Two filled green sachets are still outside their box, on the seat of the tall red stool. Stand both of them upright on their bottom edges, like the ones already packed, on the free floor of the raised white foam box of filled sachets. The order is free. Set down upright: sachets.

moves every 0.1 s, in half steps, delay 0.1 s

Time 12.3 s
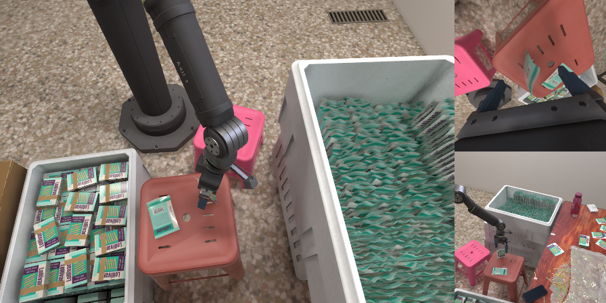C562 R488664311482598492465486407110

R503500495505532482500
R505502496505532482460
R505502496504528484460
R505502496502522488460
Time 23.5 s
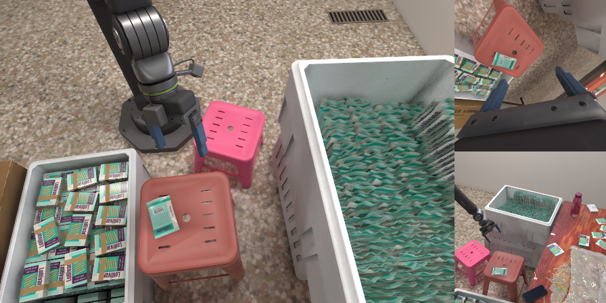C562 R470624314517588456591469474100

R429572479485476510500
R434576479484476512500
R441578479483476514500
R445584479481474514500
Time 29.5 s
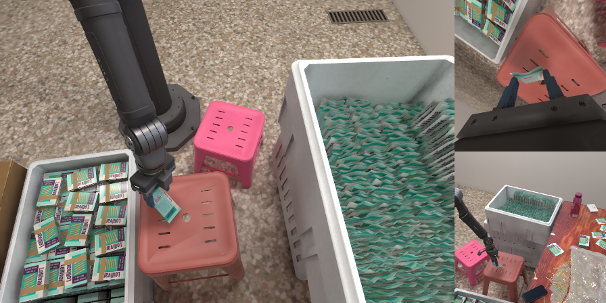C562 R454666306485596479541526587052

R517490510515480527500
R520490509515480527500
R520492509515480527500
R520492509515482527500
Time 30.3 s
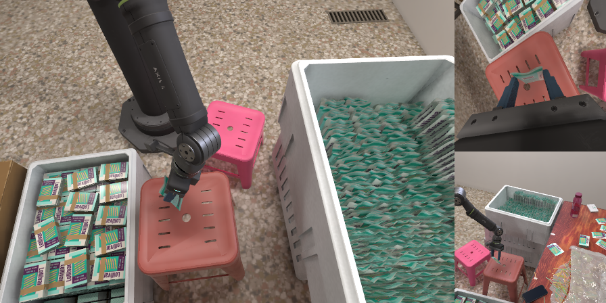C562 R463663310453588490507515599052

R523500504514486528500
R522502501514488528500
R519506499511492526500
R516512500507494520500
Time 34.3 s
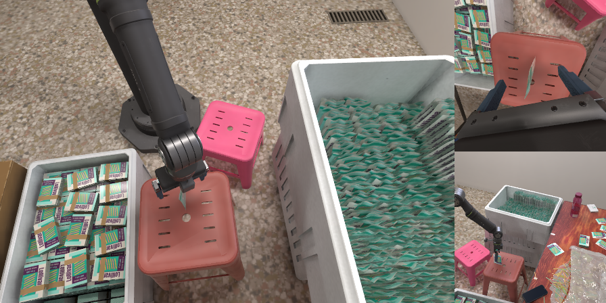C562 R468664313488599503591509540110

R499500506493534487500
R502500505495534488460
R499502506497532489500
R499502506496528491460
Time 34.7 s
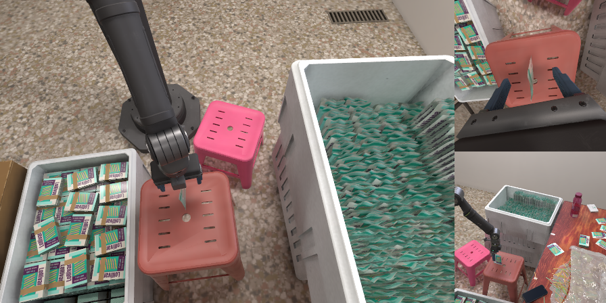C562 R468664314497600501599502515059

R500500504497520494466
R500500504497512496500
hold
R500500500
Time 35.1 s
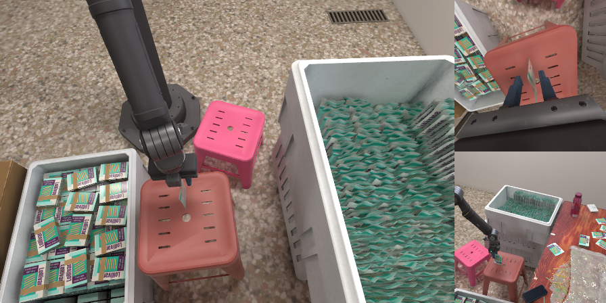C562 R468664315500600499600500507036

hold
hold
R500500500500500500470
hold
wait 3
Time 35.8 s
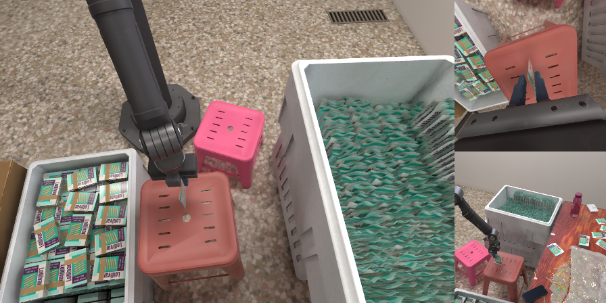C562 R468664315500600499600500507007

hold
R500498500
R500492500501502498500
R503482499503506499500
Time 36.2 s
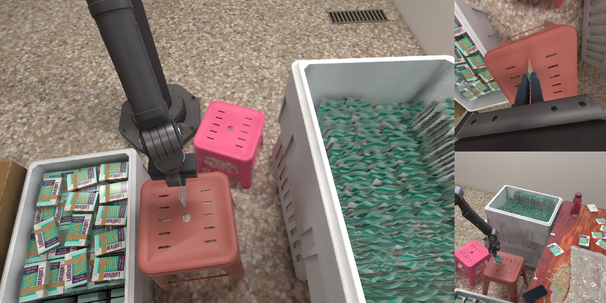C562 R468663315500600500600500507005

R504472500502512501500
R507460499501518503500
R512446500503524502500
R517436503503530502500
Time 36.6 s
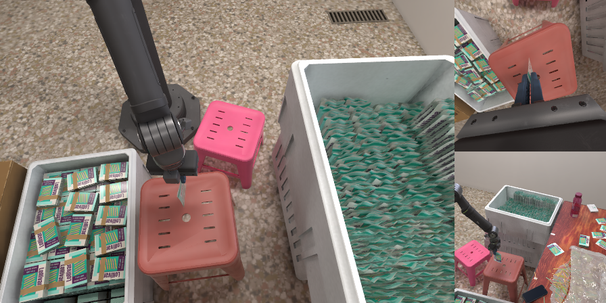C562 R470653314499600502600501491005

R523428504503536502500
R531422506503538502500
R538420510503536504500
R543416513503536504500
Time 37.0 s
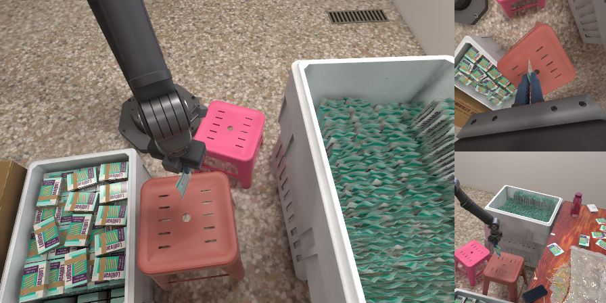C562 R477638316498600503594503466005

R547414515501536503500
R555414517501534503500
R558416519501532503500
R562416521499532502500
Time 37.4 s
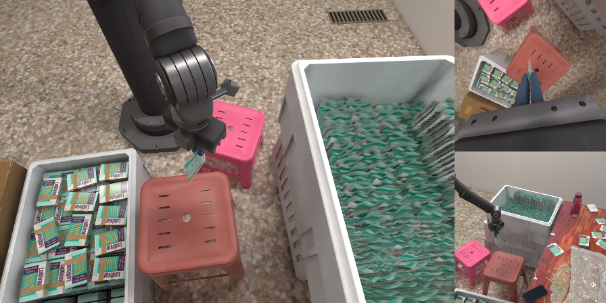C562 R490616320497600504580505440005

R564420522499530502500
R569422524500530500500
R571428525498528499500
R576430528497528501500
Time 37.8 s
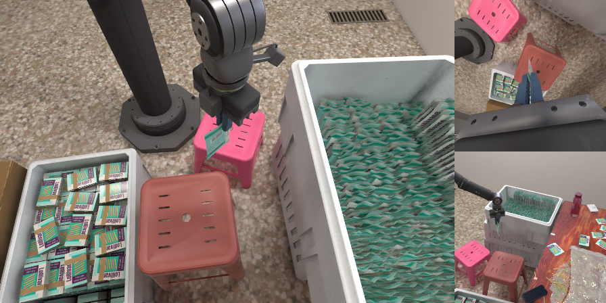C562 R503601325498600504566505425005

R579434530497528501500
R583440532498528499500
R584446530498528499500
R589452533498528499500
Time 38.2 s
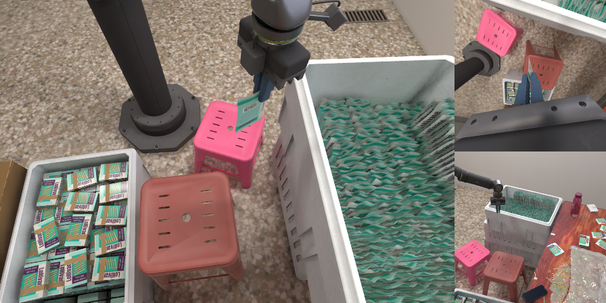C562 R524586332498600502546503411005

R591460534498526499500
R592468535498526499500
R596476537498526499500
R598486538498526499500
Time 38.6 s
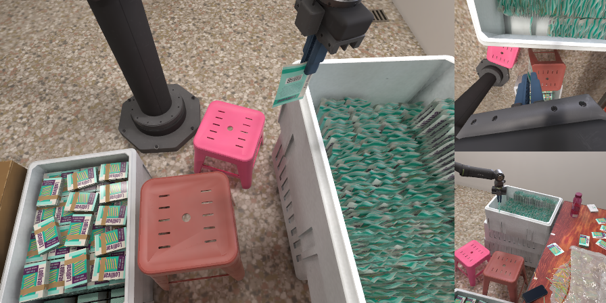C562 R545580340499600501527502404005

R600494537498526499500
R593508534498526499500
R579526530499522497500
R562548525499516497500
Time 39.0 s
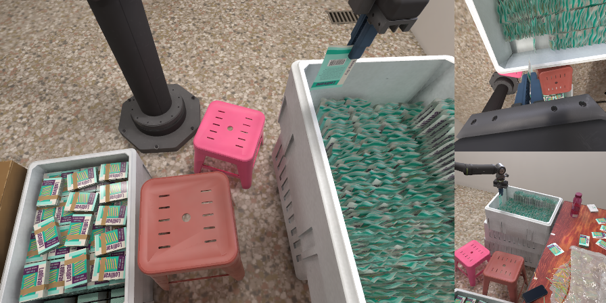C562 R564583348499600500510501400005

R543564517499512497500
R525572509498508499500
R511572504
R502558501
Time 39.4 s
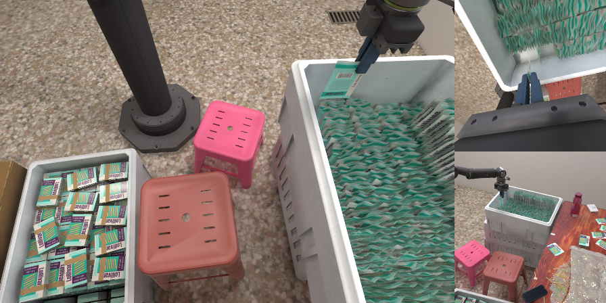C562 R568598349500600500505500400005

R498538499
R498520499
R498510499
hold
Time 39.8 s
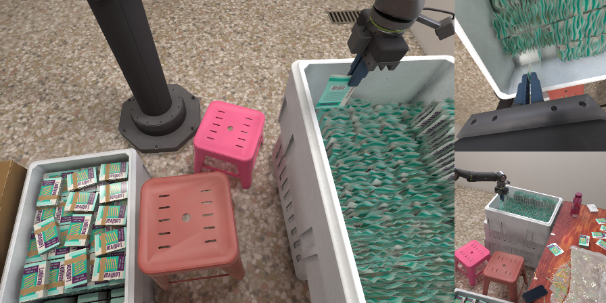C562 R568602349500600500505500400005

hold
hold
R497508501
R491516500
R487532499
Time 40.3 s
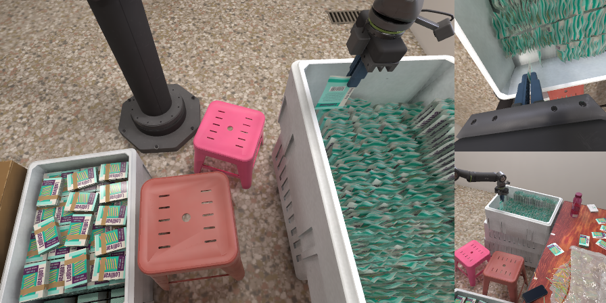C562 R568604349500600500505500400005

R485544498
R487556499
R491564500
R496568500
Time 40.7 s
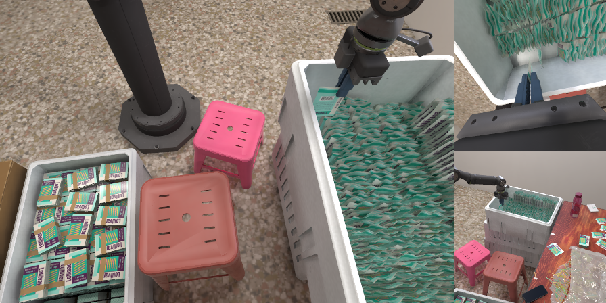C562 R565614349500600500505500400005

R498570499
R500570500
R500570500
R500570500
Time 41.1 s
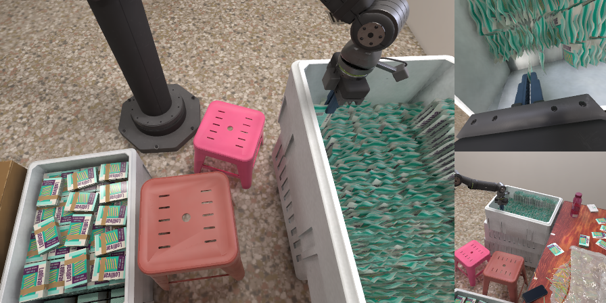C562 R564630349500600500505500400005

R500568500
R500560500
R500550500
R500536500
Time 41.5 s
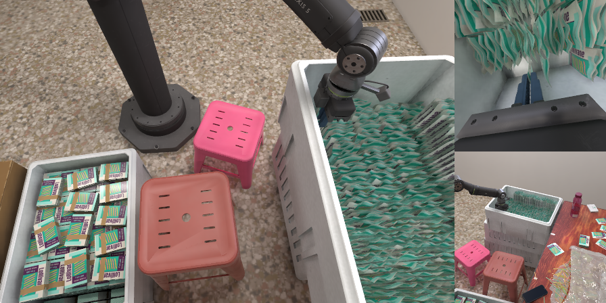C562 R564645349500600500505500400005

R500526500
R502514501
R500508500
hold
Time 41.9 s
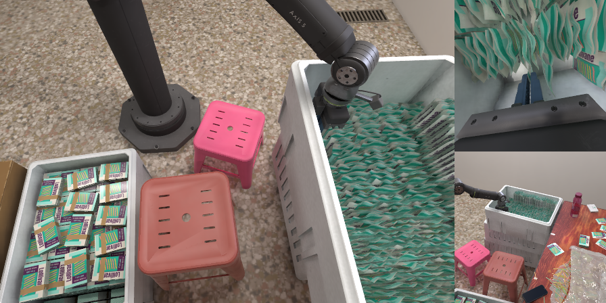C562 R564649349500600500505500400005

R500502500
hold
hold
R500502500501500498517
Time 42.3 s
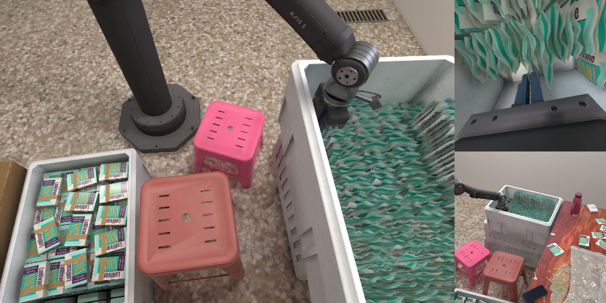C562 R564649349500600500505500400005

hold
hold
hold
hold
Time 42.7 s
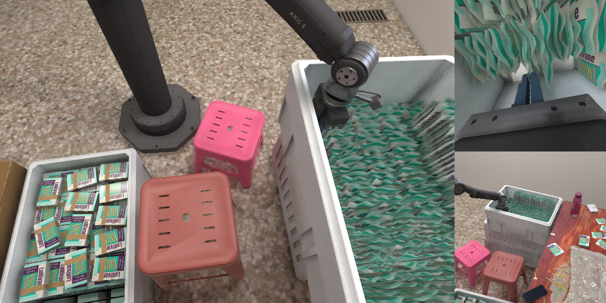C562 R564649349500600500505500400022

hold
R500496500
R500488500
R500476500
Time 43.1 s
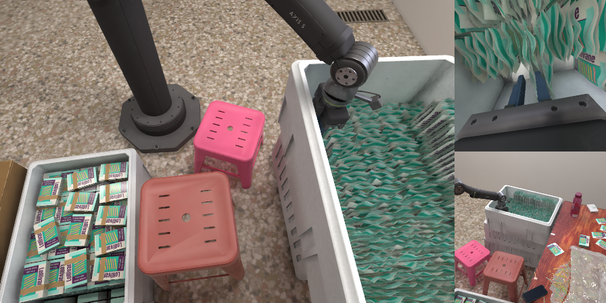C562 R564647349500600500505500400022

R500458500
R500438500500500500540
R502422501500500500540
R503410499500500500540
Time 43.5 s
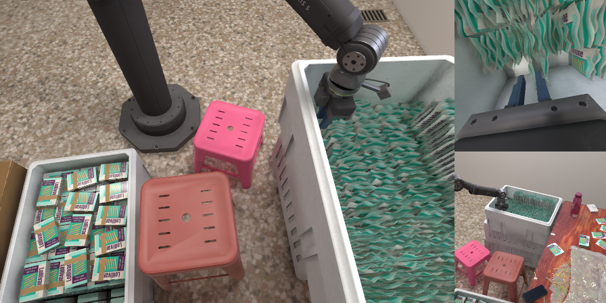C562 R564635349501600500505500400022

R504400500500500500540
R506400501501500503540
R506396501501500503540
R507402499500500500540
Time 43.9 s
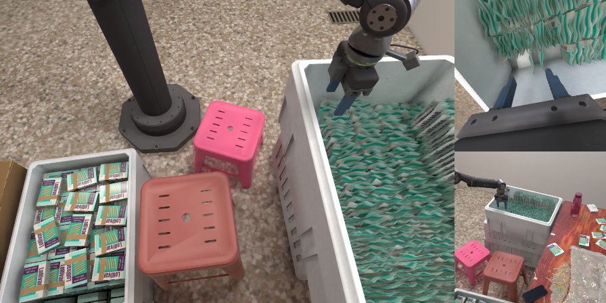C562 R566613349500600500505500400068

R506412501500500500540
R506432501500500500520
R504454500
R500476500
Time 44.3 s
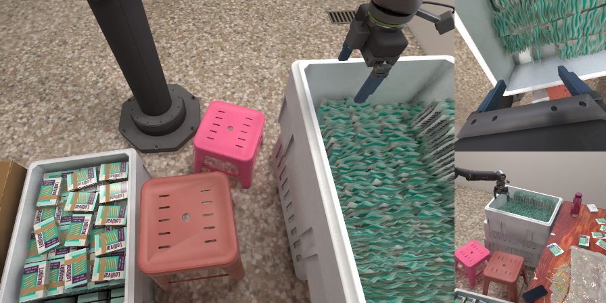C562 R567597349500600499505499400110

R500490500
hold
hold
R500500500
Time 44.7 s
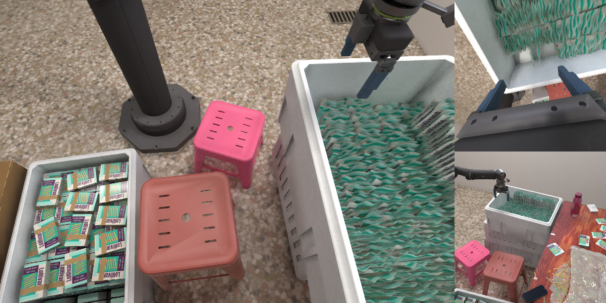C562 R567597349500600500505500400110

hold
hold
hold
hold
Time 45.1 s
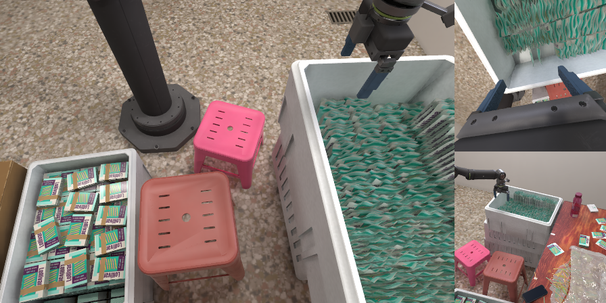C562 R567597349500600500505500400110

hold
hold
hold
hold
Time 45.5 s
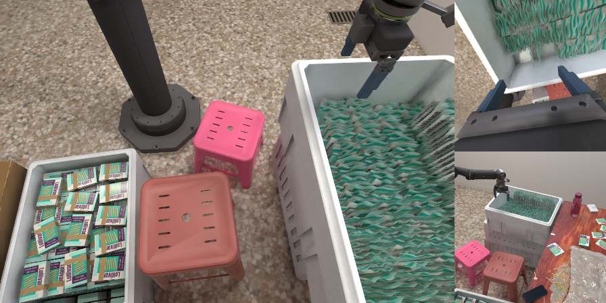C562 R567597349500600500505500400110

done
